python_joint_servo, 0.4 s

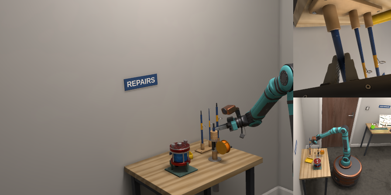R joints 18 8 121 88 68 -127, 736 1 109, 53 80 -26, -83 55 0, 12. Base. Camera -817 1087 722, 90 -37 -20, -40 -92 -8
arm.servo_j([0.311, 0.139, 2.117, 1.535, 1.194, -2.211])
arm.gripper.move(0.012)
base.move(0.000, 0.000, 0.000)

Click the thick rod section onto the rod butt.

arm.servo_j([0.297, -0.025, 2.131, 1.472, 1.195, -2.049])
arm.gripper.move(0.000)
